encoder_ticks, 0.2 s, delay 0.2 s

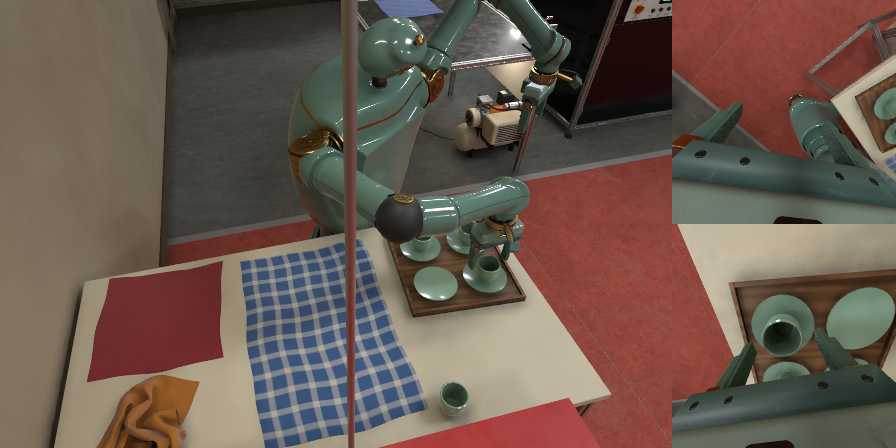R joints 113 21 -106 96 -109 92 -102, 508 -63 888, 0 1 -100, -53 -85 -1, 82. L joints 12 135 0 122 153 -80 46, 390 373 1031, 1 0 -100, 0 -100 0, 110. Torso joints 233. Base. Camera 734 -900 1774, -47 55 -69, 77 64 -2
3331,2285,846,3143,807,3090,891,82,2188,3582,2048,3435,3784,1141,2577,110,233,0,0,2048

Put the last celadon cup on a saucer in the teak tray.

3370,2361,838,3151,827,3113,825,82,2187,3583,2048,3434,3785,1141,2577,110,233,0,0,2048
